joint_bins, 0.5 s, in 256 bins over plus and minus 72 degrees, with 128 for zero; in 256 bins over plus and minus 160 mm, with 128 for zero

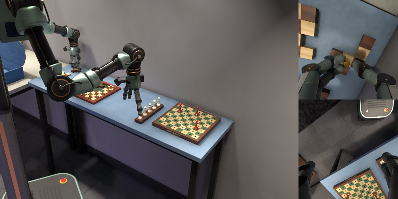R joints 6 31 106 33 -110 -81, 435 -370 235, 0 0 -100, 0 100 0, 126, tips 0 -75 146, 12 74 147, -12 74 147. L joints 12 38 46 42 -67 -160, 392 586 36, 0 0 -100, 67 74 0, 15, tips 0 16 146, 12 -16 146, -12 -16 147. Torso joints 906. Base. Camera -7 -1444 919, 38 78 -49, 91 -42 3

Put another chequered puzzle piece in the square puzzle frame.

128 128 128 128 128 128 255 128 128 128 128 128 128 128 128 128 129 127 125 127 129 127 13 128 123 128 128 131 128 128 132 128 128 128 128 128
